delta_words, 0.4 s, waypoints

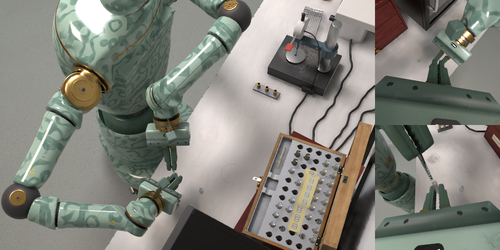R -155 1221 445, 41 58 71, 87 1 -50, 9. L -155 1117 447, -1 82 -58, -100 0 1, 4. Camera 1301, -9 89 45, 100 10 0

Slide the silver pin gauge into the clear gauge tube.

R right 0 close 9 L right 1 down 8 away 1 close 4
